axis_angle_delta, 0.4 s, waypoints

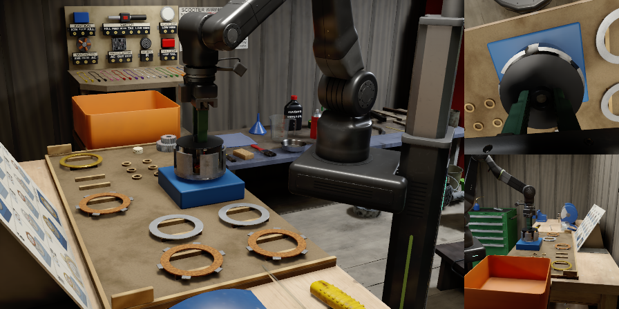R 287 392 1028, 0 0 -100, -69 73 0, 27. Base. Camera -251 1359 1357, 41 -86 -32, -90 -43 2

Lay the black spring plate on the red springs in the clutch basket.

position: 0.0 0.0 -2.9; rotation: 0.44 0.89 0.12 0.1; gripper: 2.2
base: 0.0 0.0 0.0
